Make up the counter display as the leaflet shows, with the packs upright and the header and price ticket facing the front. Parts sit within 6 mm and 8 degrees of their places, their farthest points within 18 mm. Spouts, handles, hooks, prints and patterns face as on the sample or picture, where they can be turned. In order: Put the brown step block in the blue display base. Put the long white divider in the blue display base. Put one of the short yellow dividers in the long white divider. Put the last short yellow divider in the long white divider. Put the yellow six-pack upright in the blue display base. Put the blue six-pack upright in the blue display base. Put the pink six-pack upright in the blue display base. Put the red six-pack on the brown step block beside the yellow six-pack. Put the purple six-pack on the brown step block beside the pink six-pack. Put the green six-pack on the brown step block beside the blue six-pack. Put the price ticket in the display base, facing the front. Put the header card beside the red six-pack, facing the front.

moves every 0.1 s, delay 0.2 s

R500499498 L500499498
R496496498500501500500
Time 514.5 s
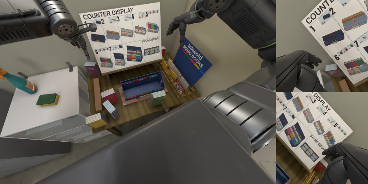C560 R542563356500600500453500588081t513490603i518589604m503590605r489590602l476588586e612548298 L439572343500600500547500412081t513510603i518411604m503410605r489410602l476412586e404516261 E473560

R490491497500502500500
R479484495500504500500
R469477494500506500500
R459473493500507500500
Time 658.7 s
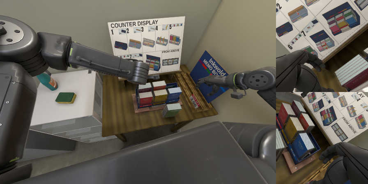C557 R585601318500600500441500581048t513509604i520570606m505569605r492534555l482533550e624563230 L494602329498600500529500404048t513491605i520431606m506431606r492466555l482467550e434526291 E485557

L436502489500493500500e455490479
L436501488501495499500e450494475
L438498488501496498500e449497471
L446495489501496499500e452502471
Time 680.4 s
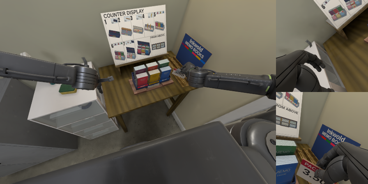C557 R566607358483587546545465582000t513531604i520540605m506541605r492534552l483532546e622550279 L450601320500600500544500410048t513491605i520431606m506431606r492466555l482467550e402517271 E485557

R465506487508478498500
R465510490508478498500
R466513491508479497500
R467516494508479497500
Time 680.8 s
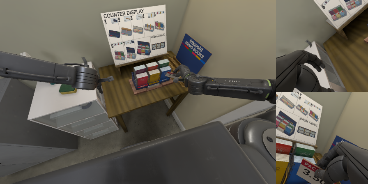C557 R555608354474584548521456587000t513531604i520541605m506541605r492534552l483532546e622551278 L450601320500600500544500410048t513491605i520431606m506431606r492466555l482467550e402517271 E485557

R468518496508479497500
R470520498508478497500
R472522499508479497500
R478522499507481497500
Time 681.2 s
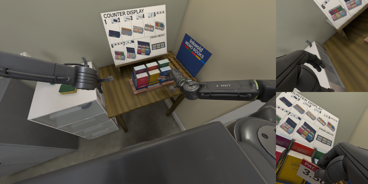C557 R543613351465580548497447585000t513531604i520541605m506541605r492534552l483532546e619553283 L450601320500600500544500410048t513491605i520431606m506431606r492466555l482467550e402517271 E485557

R483521500505485498500
R491521500503491499500
R496520500
R498515499
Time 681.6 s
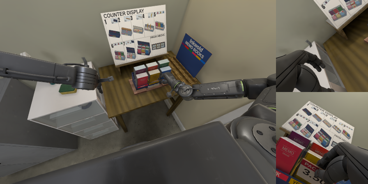C557 R535621351456577546477441577000t513531604i520541605m506541605r492534552l483532546e615556290 L450601320500600500544500410048t513491605i520431606m506431606r492466555l482467550e402517271 E485557

hold
hold
hold
R500500500502499501500
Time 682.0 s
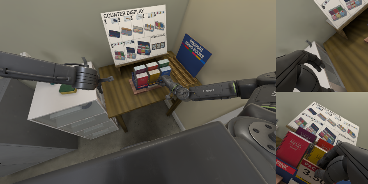C557 R534626351455577545474440576000t513531604i520541605m506541605r492534552l483532546e613559292 L450601320500600500544500410048t513491605i520431606m506431606r492466555l482467550e402517271 E485557

R499501501504497502500
R497503505
R495503510
R494502513
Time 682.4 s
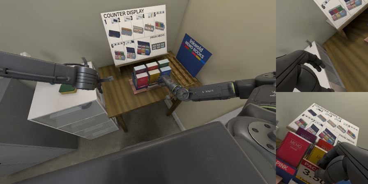C557 R534627352453575546474438574000t513531604i520541605m506541605r492534552l483532546e612560293 L450601320500600500544500410048t513491605i520431606m506431606r492466555l482467550e402517271 E485557

R494502513
R496504509
R497506504501500500500
R499508501
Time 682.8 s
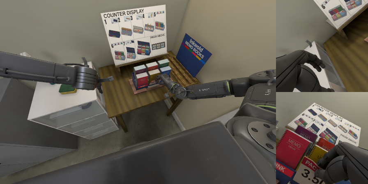C557 R532628356452574546473437573000t513531604i520541605m506541605r492534552l483532546e610561295 L450601320500600500544500410048t513491605i520431606m506431606r492466555l482467550e402517271 E485557

R499509499
R500509499
R500508499
R500508499
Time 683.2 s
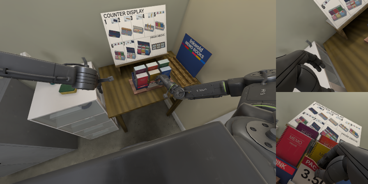C557 R531631357452574547473437573000t513531604i520541605m506541605r492534552l483532546e608563297 L450601320500600500544500410048t513491605i520431606m506431606r492466555l482467550e402517271 E485557

R500508499
hold
hold
hold
